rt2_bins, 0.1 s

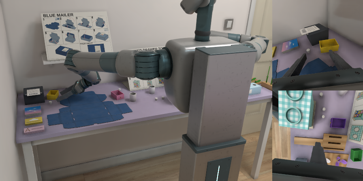R 569 -324 158, 0 0 -100, 100 -2 0, 0. L 728 576 33, 26 83 -50, 95 -30 0, 93. Base. Camera -929 627 762, 87 -30 -39, -32 -95 1

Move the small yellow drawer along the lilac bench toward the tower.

0 128 128 128 128 128 128 255 140 128 128 128 128 128 71 128 128 128
